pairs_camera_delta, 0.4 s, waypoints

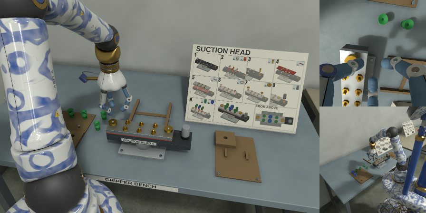R -155 4 866, -1 81 59, 53 -50 69, 34, tips 0 -25 146, 22 12 146, -21 12 146. Base. Camera 1494, 1 -81 -59

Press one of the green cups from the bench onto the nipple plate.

position x=-75 y=+27 z=+51 rotation rx=+0.1 ry=-17.1 rz=-12.2 grip=-1 thumb thumb_x=+0 thumb_y=+0 thumb_z=+0 index index_x=+0 index_y=-1 index_z=+0 middle middle_x=+0 middle_y=+0 middle_z=+0
